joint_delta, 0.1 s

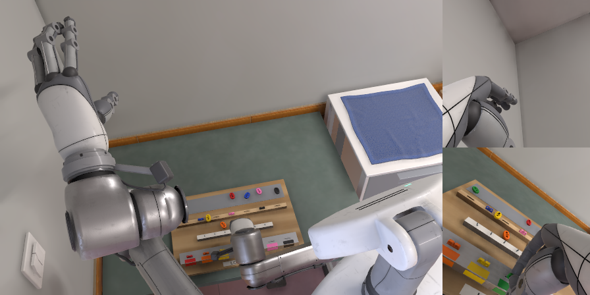R joints 21 15 -61 111 -12 -113 95, 484 -73 47, -1 0 -100, 81 -58 0, 0, tips 18 43 122, 19 58 124, 7 48 70, -11 45 62. L joints 83 10 15 137 17 -101 37, 504 148 852, 77 -62 -17, -35 -19 -92, 104, tips 9 10 133, 25 -112 135, 6 -113 135, -11 -113 131. Torso joints 811. Base. Camera -7 313 1235, 52 -39 -76, -66 -75 -8

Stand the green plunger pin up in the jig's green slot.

R498501499496499506502500t500505498i500497498m500500499r500500499 B500500500
